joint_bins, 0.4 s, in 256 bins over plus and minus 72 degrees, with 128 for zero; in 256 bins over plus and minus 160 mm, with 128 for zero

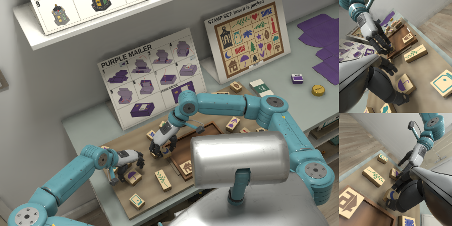R joints 90 19 -78 89 95 -65 -28, 490 38 97, 1 0 -100, -5 100 0, 27, tips 15 24 124, 21 66 125, 4 67 125. L joints 110 59 -109 114 102 -42 -20, 476 177 72, 0 0 -100, -38 93 0, 66, tips 15 -6 124, 21 -87 125, 4 -87 125. Torso joints 231. Base. Camera -226 267 1182, 61 -22 -76, -39 -92 -5

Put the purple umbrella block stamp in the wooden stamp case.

131 139 121 158 83 132 214 32 128 128 128 128 128 128 128 128 128 128 128 128 128 128 128 128 177 128 128 128 128 128 128 128 128 128 128 128 128 128
